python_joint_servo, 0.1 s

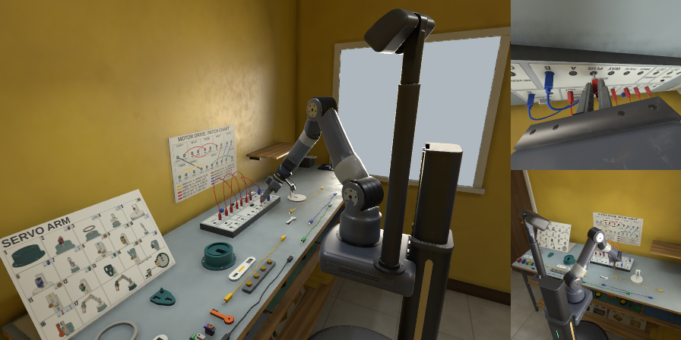R joints 30 43 94 59 37 -105, 552 -153 72, 53 28 -80, -47 89 0, 11. Torso joints 525. Base. Camera -106 1036 606, 49 -83 -27, -87 -50 -3
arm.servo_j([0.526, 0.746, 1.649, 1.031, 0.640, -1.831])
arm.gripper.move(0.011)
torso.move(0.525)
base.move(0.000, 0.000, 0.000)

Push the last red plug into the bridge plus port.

arm.servo_j([0.522, 0.754, 1.644, 1.037, 0.635, -1.834])
arm.gripper.move(0.000)
